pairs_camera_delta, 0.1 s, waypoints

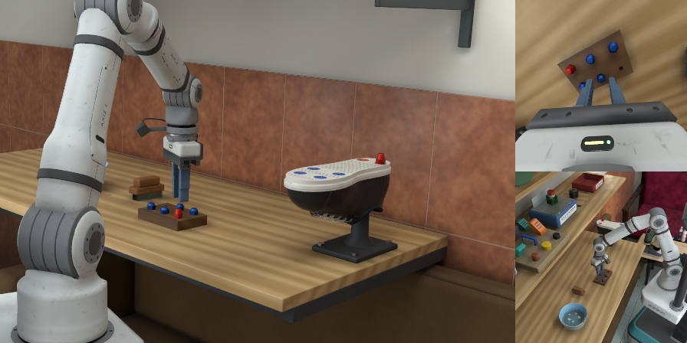R -168 49 1738, -4 98 21, -42 -20 88, 29. Base. Camera 478, 4 -98 -21

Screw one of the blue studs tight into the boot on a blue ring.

position x=-1 y=+20 z=+4 rotation rx=+0.2 ry=+0.3 rz=+0.0 | base forward=+1 left=+0 turn_left=+0.0
